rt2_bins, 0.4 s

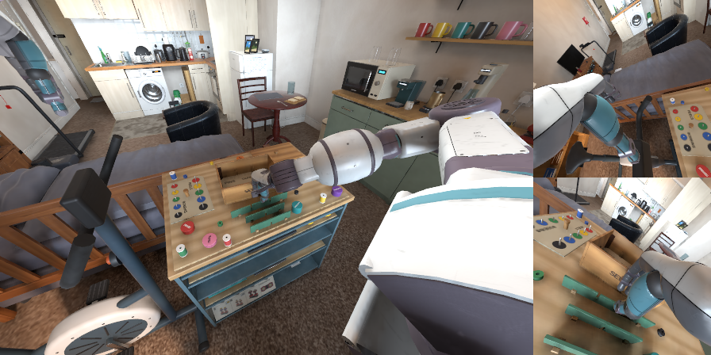R 554 -425 87, 13 -5 -99, 92 -36 14, 24, tips 21 36 153, 30 80 155, 6 81 155. L 832 -41 491, 0 0 -100, -100 0 0, 119, tips 22 14 152, 30 -130 154, 6 -130 154. Camera 180 -62 620, 52 -56 -64, -73 -68 0

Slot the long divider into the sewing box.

0 128 128 116 129 129 128 214 128 131 127 128 126 127 128 126 127 128 128 128 128 128 128 0 128 128 128 128 128 128 128 128 128
